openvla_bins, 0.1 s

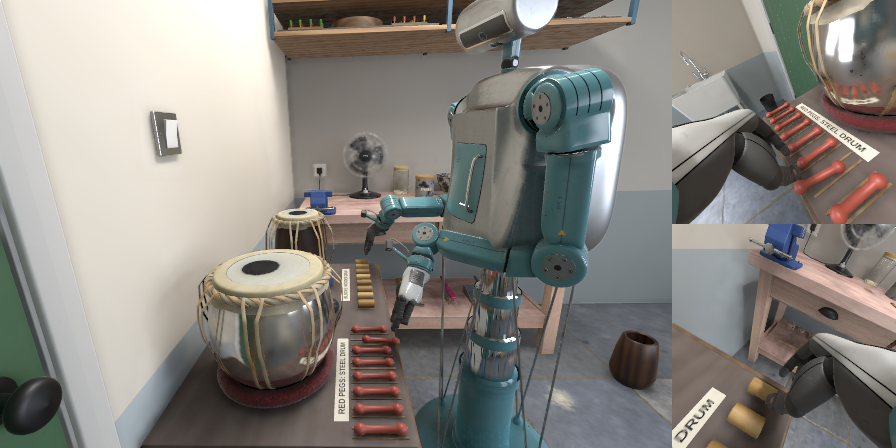R 119 103 1279, -32 93 16, 2 -16 99, 18, tips 15 24 124, 15 70 126, 6 43 74. L 140 235 777, -32 91 26, 14 -22 96, 11, tips 15 -28 124, 15 -65 125, 6 -43 75. Base. Camera 526, -3 -96 -27

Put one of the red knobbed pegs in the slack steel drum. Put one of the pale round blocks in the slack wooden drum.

127 129 129 128 128 128 48 128 128 128 128 128 128 128 128 128 127 130 130 128 128 128 29 128 128 128 128 128 128 128 128 128 128 128 128
